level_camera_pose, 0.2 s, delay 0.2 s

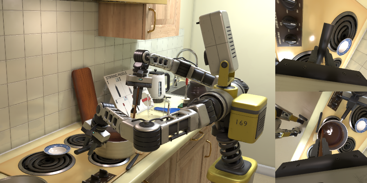R 10 412 1402, -8 98 -17, -97 -12 -20, 9. L -186 581 1246, -37 91 19, -77 -41 49, 23. Base. Camera 673, 1 25 97, 100 -4 0
R503603601492598483403488480009 L453645562463591519423459549023 B500500500

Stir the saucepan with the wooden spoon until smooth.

R503607600492598482403489481000 L453645562463591519423458548017
